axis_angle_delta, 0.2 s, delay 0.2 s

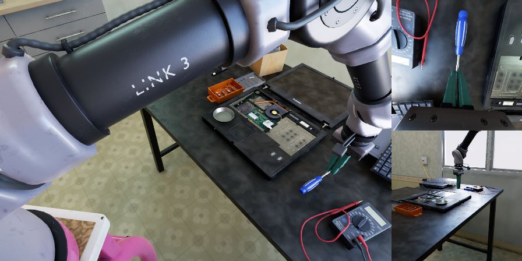R 611 -690 42, 0 -1 -100, 77 64 0, 3. Camera 197 -368 618, 67 11 -74, 13 -99 -3

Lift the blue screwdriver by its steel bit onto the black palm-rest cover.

position: 0.8 2.3 4.9; rotation: 0.03 -0.01 -1.00 13.6; gripper: 0.0
